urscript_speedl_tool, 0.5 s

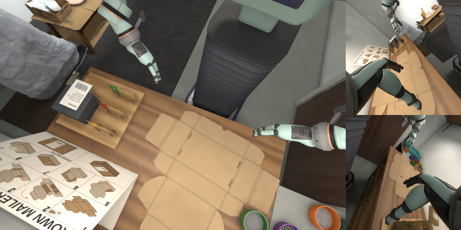R -90 511 352, 3 100 -4, 62 -5 -79, 81, tips 13 -10 103, 18 89 104, 3 90 105. L 292 512 112, -5 100 1, 98 5 -21, 81, tips 13 10 103, 18 -89 104, 3 -90 105. Base. Camera 662, -2 94 34, 100 2 0

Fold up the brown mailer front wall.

speedl(in_tool([-0.001, 0.000, 0.001, 0.00, 0.00, 0.00]), a=5) # right
rq_move(0) # right
set_thumb([0.000, 0.000, 0.000]) # right
set_index([0.000, 0.000, 0.000]) # right
set_middle([0.000, 0.000, 0.000]) # right
speedl(in_tool([-0.001, -0.001, 0.001, 0.00, 0.00, 0.00]), a=5) # left
rq_move(0) # left
set_thumb([0.000, 0.000, 0.000]) # left
set_index([0.000, 0.000, 0.000]) # left
set_middle([0.000, 0.000, 0.000]) # left
set_base([0.055, 0.213, -0.059])
